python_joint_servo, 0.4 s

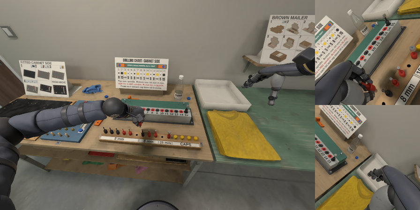R joints 1 113 13 108 108 -59 13, 479 -399 337, 0 0 -100, 98 17 0, 96, tips 15 -12 123, 21 106 124, 4 106 125, -13 107 122, -28 104 102. L joints 79 46 -86 119 54 -65 52, 505 97 123, 0 0 -100, -89 46 0, 9, tips 15 -33 124, 22 -61 126, 4 -53 125, -13 -51 122, -28 -54 110. Torso joints 661. Base. Camera 133 1 581, 75 0 -66, -1 -100 0
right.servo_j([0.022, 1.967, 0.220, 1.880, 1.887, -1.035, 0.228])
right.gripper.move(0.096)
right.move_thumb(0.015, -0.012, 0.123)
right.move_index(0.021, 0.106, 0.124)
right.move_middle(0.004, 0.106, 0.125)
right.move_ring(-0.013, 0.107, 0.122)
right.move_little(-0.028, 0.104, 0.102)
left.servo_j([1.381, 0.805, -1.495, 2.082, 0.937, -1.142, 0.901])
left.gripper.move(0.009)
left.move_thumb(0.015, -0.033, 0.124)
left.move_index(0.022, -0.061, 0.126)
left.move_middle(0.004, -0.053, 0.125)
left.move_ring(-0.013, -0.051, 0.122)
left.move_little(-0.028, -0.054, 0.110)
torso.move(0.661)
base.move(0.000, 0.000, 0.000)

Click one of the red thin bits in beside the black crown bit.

right.servo_j([0.024, 1.967, 0.221, 1.880, 1.888, -1.037, 0.228])
left.servo_j([1.410, 0.501, -1.484, 1.822, 0.937, -1.191, 0.924])
left.gripper.move(0.000)
left.move_thumb(0.017, -0.054, 0.116)
left.move_index(0.020, -0.044, 0.120)
left.move_middle(0.004, -0.047, 0.123)
left.move_ring(-0.013, -0.050, 0.122)
left.move_little(-0.028, -0.052, 0.110)
